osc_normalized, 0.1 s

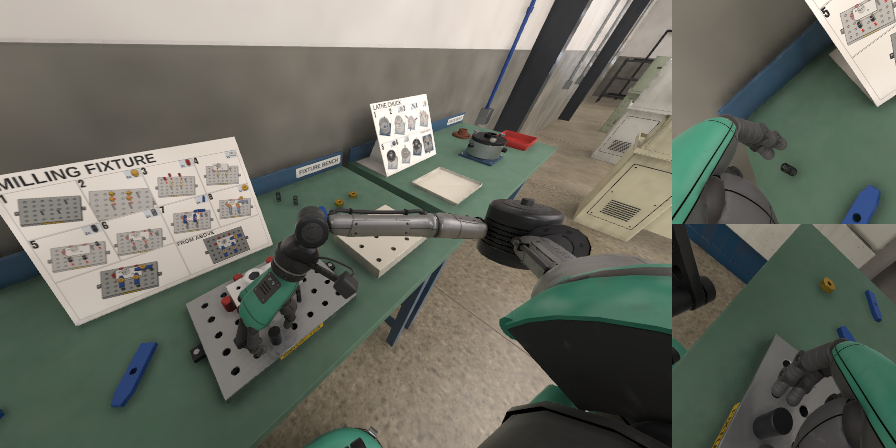R 327 -34 53, 1 0 -100, -27 96 0, 41, tips 15 18 124, 24 75 125, 6 75 125, -10 40 61, -22 39 56. L 384 425 172, 1 -1 -100, -99 -17 0, 95, tips 15 8 124, 23 -102 125, 6 -102 126, -10 -40 66, -22 -40 59. Base. Head -26 35. Camera 120 -39 475, 67 -36 -65, -44 -90 4

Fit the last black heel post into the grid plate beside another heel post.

[-0.001, -0.003, 0.033, 0.000, 0.000, 0.000, 0.15, 0.000, 0.000, 0.000, 0.000, 0.000, 0.000, 0.000, 0.000, 0.000, 0.000, 0.000, 0.000, 0.000, 0.000, 0.000, 0.000, 0.000, 0.000, 0.000, 0.000, 0.000, -0.97, 0.000, 0.000, 0.000, 0.000, 0.000, 0.000, 0.000, 0.000, 0.000, 0.000, 0.000, 0.000, 0.000, 0.000, 0.000, 0.000, 0.000, 0.000, 0.000, 0.000]
